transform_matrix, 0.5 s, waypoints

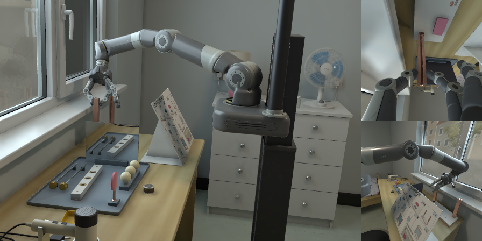R 724 -176 223, -7 57 -82, -100 -8 4, 15, tips 0 -20 175, 30 94 176, 0 18 177, -30 94 176. Base. Camera 86 1724 653, 12 -96 -25, -99 -14 5
matrix: 0.042 -0.996 -0.073 0.724 -0.819 -0.076 0.569 -0.176 -0.573 0.036 -0.819 0.223; gripper: 0.015; thumb: 0.000 -0.020 0.175; index: 0.030 0.094 0.176; middle: 0.000 0.018 0.177; ring: -0.030 0.094 0.176
base: 0.000 0.000 0.000

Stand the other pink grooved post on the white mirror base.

matrix: 0.037 -0.996 -0.080 0.724 -0.820 -0.076 0.568 -0.176 -0.572 0.045 -0.819 0.218; gripper: 0.000; thumb: 0.000 0.007 0.162; middle: 0.000 -0.021 0.155
